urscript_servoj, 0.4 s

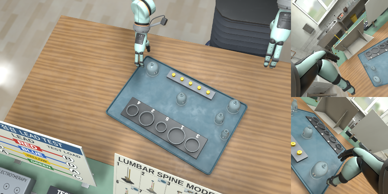R joints -5 73 -2 125 62 -66 67, 407 -387 103, 4 8 -100, 99 -13 3, 64, tips 13 1 105, 20 78 105, 5 78 105. L joints 127 49 -86 100 116 -95 109, 495 24 415, 0 0 -100, -100 0 0, 81, tips 13 10 103, 18 -89 104, 3 -90 105. Torso joints 254. Camera 991 -110 1103, -37 -21 -90, -26 96 -11
servoj([-0.0944, 1.2745, -0.0404, 2.1747, 1.0839, -1.1515, 1.1665]) # right
rq_move(52) # right
set_thumb([0.013, 0.001, 0.105]) # right
set_index([0.020, 0.078, 0.105]) # right
set_middle([0.005, 0.078, 0.105]) # right
servoj([2.2103, 0.8497, -1.4984, 1.7472, 2.0295, -1.6652, 1.8976]) # left
rq_move(0) # left
set_thumb([0.013, 0.010, 0.103]) # left
set_index([0.018, -0.089, 0.104]) # left
set_middle([0.003, -0.090, 0.105]) # left
set_torso([0.254])

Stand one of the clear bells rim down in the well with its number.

servoj([0.0021, 1.1497, -0.0703, 2.1831, 1.1510, -1.2938, 0.9243]) # right
servoj([2.2127, 0.8486, -1.4984, 1.7471, 2.0315, -1.6666, 1.8991]) # left
